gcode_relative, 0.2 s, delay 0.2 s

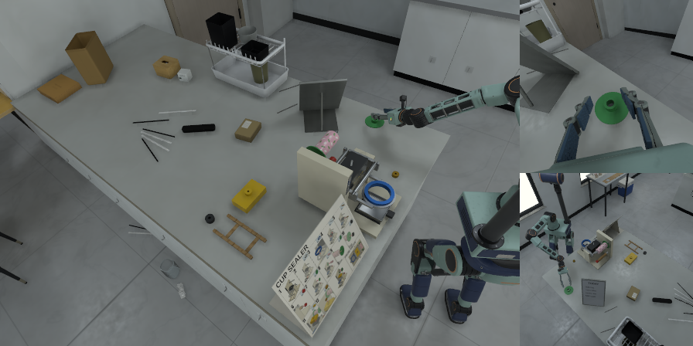R 679 364 86, 73 40 -55, 48 -88 0, 64. Base. Camera -626 700 1243, 60 17 -78, 12 -99 -11

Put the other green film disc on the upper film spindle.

G91 G1 X1.8 Y1.3 Z-5.6
